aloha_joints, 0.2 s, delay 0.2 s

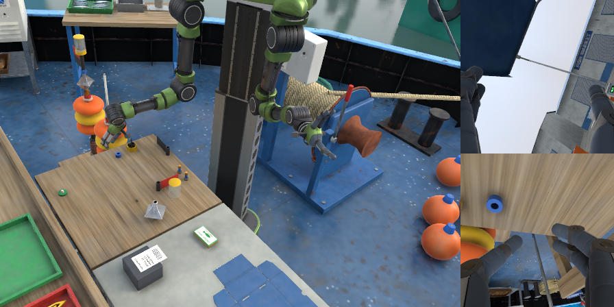R joints 33 -5 92 -31 -104 -27, 340 -486 932, 17 -35 -92, 98 1 18, 36, tips 0 -27 145, 12 26 147, -12 26 147. L joints 43 -20 141 1 -35 -1, 403 524 1431, 59 55 58, 43 40 -81, 126, tips 0 75 145, 12 -74 147, -12 -74 147. Torso joints 838. Base. Camera 1544 608 2178, -73 -28 -63, -43 90 10
[0.759, -0.354, 2.460, 0.011, -0.609, -0.010, 1.00, 0.000, 0.075, 0.145, 0.012, -0.074, 0.147, -0.012, -0.074, 0.147, 0.569, -0.088, 1.614, -0.545, -1.808, -0.478, 0.29, 0.000, -0.027, 0.145, 0.012, 0.026, 0.147, -0.012, 0.026, 0.147, 0.838, 0.000, 0.000, 0.000]

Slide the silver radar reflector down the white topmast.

[0.759, -0.353, 2.459, 0.012, -0.609, -0.010, 1.00, 0.000, 0.075, 0.145, 0.012, -0.074, 0.147, -0.012, -0.074, 0.147, 0.292, 0.013, 1.557, -0.543, -1.834, -0.855, 0.29, 0.000, -0.027, 0.145, 0.012, 0.026, 0.147, -0.012, 0.026, 0.147, 0.838, 0.000, 0.000, 0.000]
